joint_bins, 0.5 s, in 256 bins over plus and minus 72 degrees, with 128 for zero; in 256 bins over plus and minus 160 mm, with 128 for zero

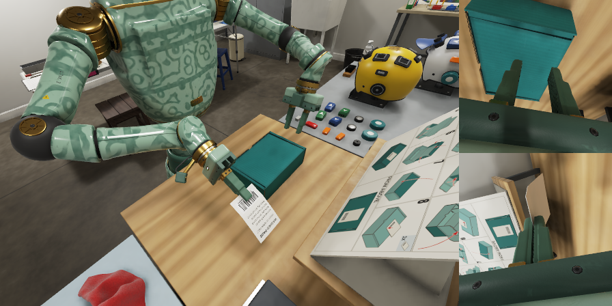R joints 68 48 -92 113 17 -77 26, 576 -210 177, 90 -1 -44, -44 1 -90, 0. L joints 63 34 -63 92 105 -95 -14, 509 118 149, 2 -38 -93, 100 -2 3, 34. Torso joints 342. Base. Camera 769 -422 591, -53 49 -69, 72 69 -7

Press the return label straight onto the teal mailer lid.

122 101 134 136 159 83 138 0 128 124 127 127 125 129 129 79 129 128 128 128
